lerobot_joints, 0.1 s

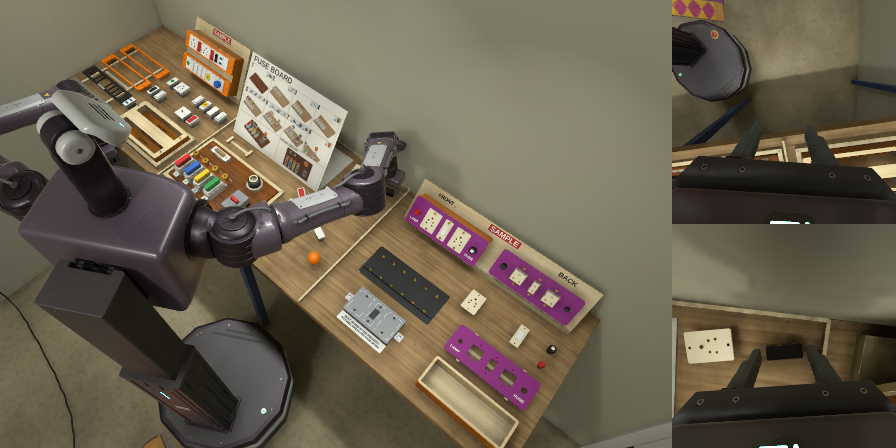R joints 82 54 -111 57 -50 4 117, 591 -500 35, 24 -8 -97, -32 -95 0, 63. L joints 97 71 -108 110 -78 -2 84, 420 343 132, 0 0 -100, 70 71 0, 58. Torso joints 814. Base. Camera -353 -515 1270, 52 10 -85, 20 -98 0
{"right_j1.pos": 81.9, "right_j2.pos": 54.1, "right_j3.pos": -111.2, "right_j4.pos": 57.0, "right_j5.pos": -50.0, "right_j6.pos": 4.1, "right_j7.pos": 116.7, "right_grip.pos": 57, "left_j1.pos": 97.3, "left_j2.pos": 71.1, "left_j3.pos": -108.0, "left_j4.pos": 109.7, "left_j5.pos": -78.5, "left_j6.pos": -1.5, "left_j7.pos": 83.6, "left_grip.pos": 53, "t1.pos": 814.4, "forward.pos": 0.0, "left.pos": 0.0, "turn_left.pos": 0.0}

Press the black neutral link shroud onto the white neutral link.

{"right_j1.pos": 79.3, "right_j2.pos": 52.8, "right_j3.pos": -110.9, "right_j4.pos": 54.7, "right_j5.pos": -48.0, "right_j6.pos": 4.6, "right_j7.pos": 116.5, "right_grip.pos": 57, "left_j1.pos": 97.3, "left_j2.pos": 71.2, "left_j3.pos": -108.0, "left_j4.pos": 109.7, "left_j5.pos": -78.4, "left_j6.pos": -1.6, "left_j7.pos": 83.6, "left_grip.pos": 53, "t1.pos": 814.5, "forward.pos": -0.1, "left.pos": 0.1, "turn_left.pos": 0.0}
